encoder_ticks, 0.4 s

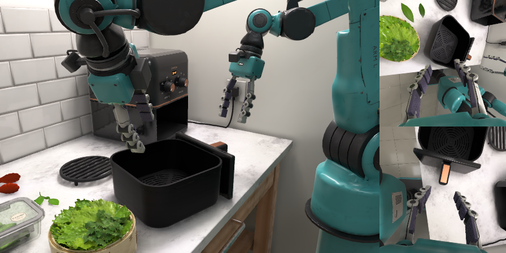R joints -33 -2 113 14 77 -49, 372 117 181, 6 32 -95, 98 -17 0, 62. L joints 61 14 106 29 110 -27, 333 488 241, 23 -51 -83, 42 -71 56, 60. Torso joints 113. Camera -86 844 429, 61 -72 -32, -76 -65 1
1672,2028,3337,2209,2925,1496,62,2744,2209,3251,2374,3294,1743,60,113

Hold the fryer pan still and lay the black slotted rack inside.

done
